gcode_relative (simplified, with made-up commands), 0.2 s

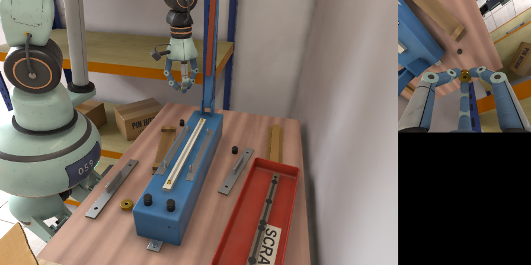R 269 223 125, 0 0 -100, -52 85 0, 20, tips 0 -17 146, 16 9 146, -16 10 146. Base. Camera 570 -490 453, -28 79 -54, 94 33 1

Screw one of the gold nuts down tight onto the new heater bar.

G91 G1 X4.4 Y-45.3 Z2.2 A0.0 B0.0 C0.0 S5.1
M100 (thumb) 0.0 1.0 -1.0
M100 (index) -1.0 -0.6 -0.6
M100 (middle) 1.1 -0.6 -1.0
